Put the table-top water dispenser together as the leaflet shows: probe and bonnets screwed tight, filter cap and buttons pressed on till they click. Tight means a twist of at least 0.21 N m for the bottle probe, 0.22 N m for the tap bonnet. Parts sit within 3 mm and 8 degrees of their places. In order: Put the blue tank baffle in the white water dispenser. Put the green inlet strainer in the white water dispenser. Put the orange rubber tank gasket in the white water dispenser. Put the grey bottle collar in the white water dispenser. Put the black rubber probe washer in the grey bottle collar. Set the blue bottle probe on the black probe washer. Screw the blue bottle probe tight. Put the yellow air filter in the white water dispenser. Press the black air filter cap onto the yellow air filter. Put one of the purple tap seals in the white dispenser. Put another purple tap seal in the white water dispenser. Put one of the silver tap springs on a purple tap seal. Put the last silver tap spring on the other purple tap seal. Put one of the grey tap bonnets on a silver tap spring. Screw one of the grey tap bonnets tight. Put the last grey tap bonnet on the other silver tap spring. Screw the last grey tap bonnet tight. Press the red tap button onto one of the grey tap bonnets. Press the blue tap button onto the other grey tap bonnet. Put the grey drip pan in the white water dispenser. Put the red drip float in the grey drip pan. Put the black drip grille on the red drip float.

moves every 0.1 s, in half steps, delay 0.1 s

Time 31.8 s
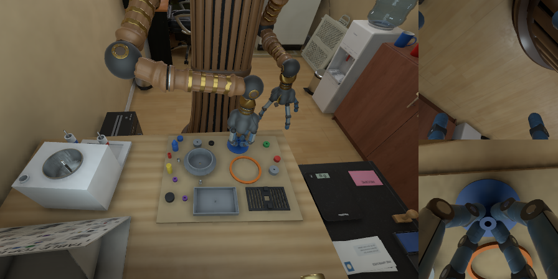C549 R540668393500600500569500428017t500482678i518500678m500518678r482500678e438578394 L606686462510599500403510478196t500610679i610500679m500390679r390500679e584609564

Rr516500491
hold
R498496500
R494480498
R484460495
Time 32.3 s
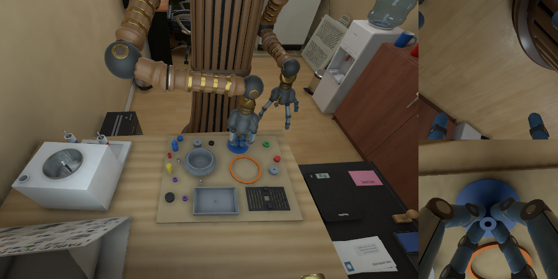C549 R540668393500600500569500428017t500482678i518500678m500518678r482500678e438577394 L606686462510599500403510478196t500610679i610500679m500390679r390500679e584609564

R462448488
R439444480e440460500
R421448473e424456507
R411452468e419458515
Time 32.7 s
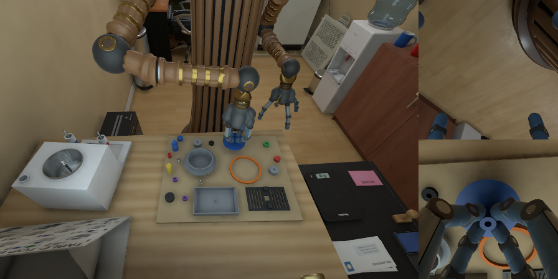C549 R532657390500600500569499428016t500482678i518500678m500518678r482500678e429571393 L606686462510599500403510478196t500610679i610500679m500390679r390500679e584609564

R409456468e419460521
R409458466e421460525
R407460466e423458529
R407462466e425460533
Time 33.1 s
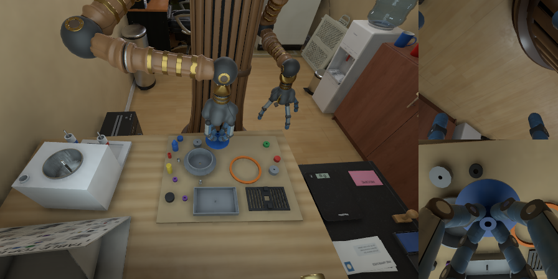C549 R512648382501600499569499428016t500482678i518500678m500518678r482500678e410562398 L606686462510599500403510478196t500610679i610500679m500390679r390500679e584609564

R407466466e431460535
R405468466
R405468466
R407468466
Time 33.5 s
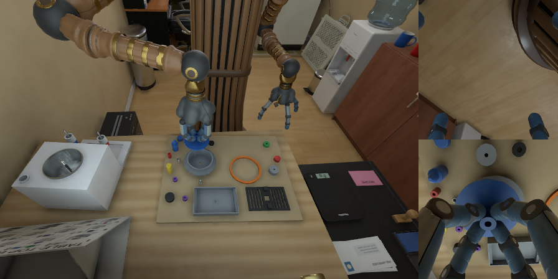C549 R491640374501600500569499428016t500482678i518500678m500518678r482500678e393553407 L606686462510599500403510478196t500610679i610500679m500390679r390500679e584609564

R405470464e448462540
R405472464e452462540
R405472466e458468540
R405472466e460468540
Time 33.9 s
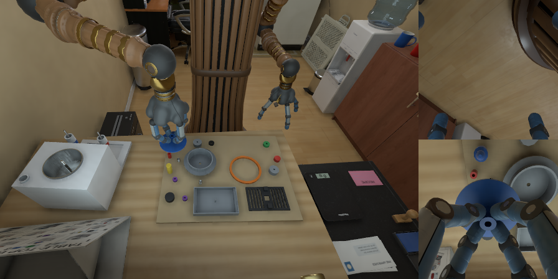C549 R470633366501600500569499428016t500482678i518500678m500518678r482500678e381546417 L606686462510599500403510478196t500610679i610500679m500390679r390500679e584609564

R405472466
R405474466
R405474466
R405476464e479472527
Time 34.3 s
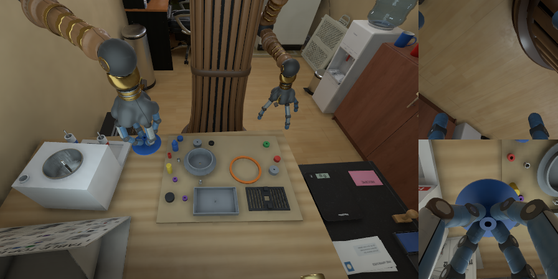C549 R448628358501600500569500428016t500482678i518499678m500518678r482500678e372540427 L606686462511599500403510478196t500610679i610500679m500390679r390500679e584609564

R407476464
R405478466
R405480466
R405480466e492484512
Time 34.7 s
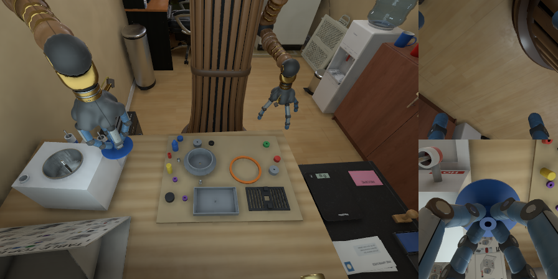C549 R426623350501600500569500428016t500482678i518499678m500518678r482500678e367535434 L606686462511599500403510478196t500610679i610500679m500390679r390500679e584609564

R405482466e494482508
R403486464i484502491m498484491r516499491e496490506
R409490466e498496504
R417496471e502500494
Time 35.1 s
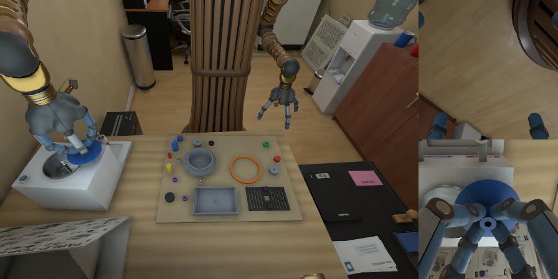C549 R404620342501600500569500428016t500482678i518499678m500518678r482500678e365533437 L606686462511599500403510478196t500610679i610500679m500390679r390500679e584609564

R437506477e504506492
R461512486e504510492
R482508495
hold
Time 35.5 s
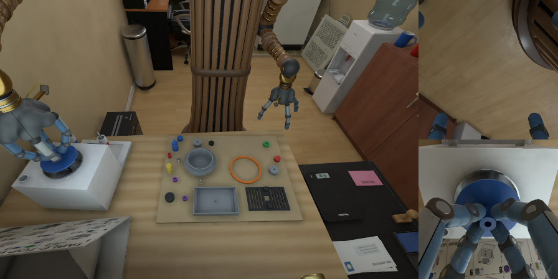C549 R389621336501600500569500428016t500482678i518500678m499518678r482499678e366534436 L606686462511599500403510478196t500610679i610500679m500390679r390500679e584609564

hold
R504498502500500502500
Ri485500491m500484490r516501490
R504502502
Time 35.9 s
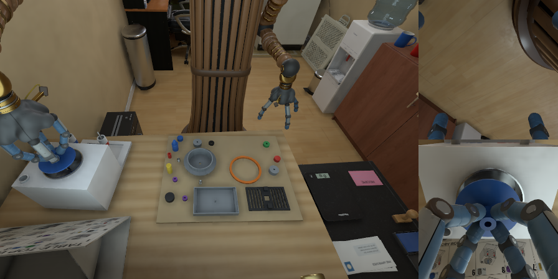C549 R389622336500600500569500428016t500482678i518500678m499518678r482499678e366534436 L606686462511599500403510478196t500610679i610500679m500390679r390500679e584609564

R506504504
R506506504
R504508504
R502508504
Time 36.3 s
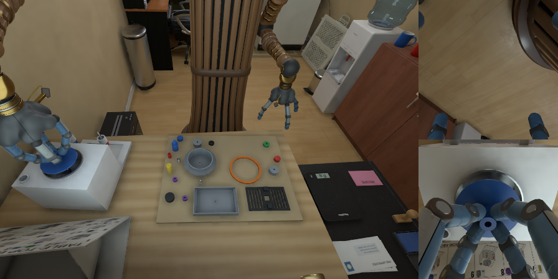C549 R389623336500600500569500428016t500482678i518500678m500518678r482500678e366535436 L606686462511599500403510478196t500610679i610500679m500390679r390500679e584609564

R502508502
R502510502
R502508502
hold
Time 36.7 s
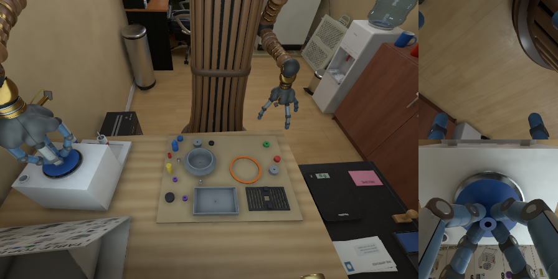C549 R389626336500600500569500428016t500482678i518500678m500518678r482500678e366536436 L606686462511599500403510478196t500610679i610500679m500390679r390500679e584609564

hold
hold
hold
R504496502
R506496502
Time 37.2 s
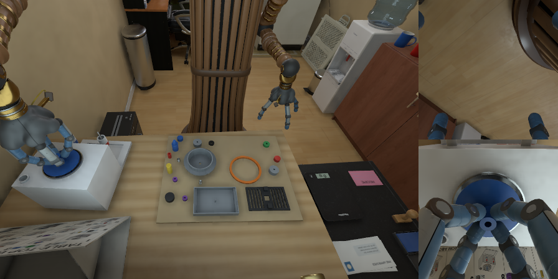C549 R389626336500600500569500428016t500482678i518500678m500518678r482500678e366537436 L606686462511599500403510478196t500610679i610500679m500390679r390500679e584609564

hold
hold
R502510502
R502524502
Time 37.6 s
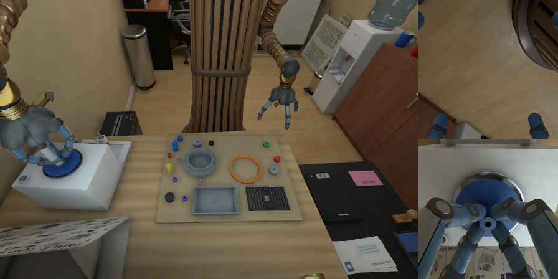C549 R390626336500600500569500428016t500482678i518500678m500518678r482500678e366537436 L606686462511599500403510478196t500610679i610500679m500390679r390500679e584609564

R502534502e504516498
R502538502e506518492
R504538502e506522494
R504524502e504516498
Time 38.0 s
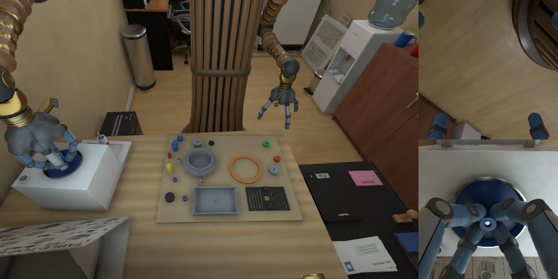C549 R390634336500600500569500428016t500482678i518500678m500518678r482500677e367540435 L606686462511599500403510478196t500610679i610500679m500390679r390500679e584609564

R502510500
hold
R504496502
hold
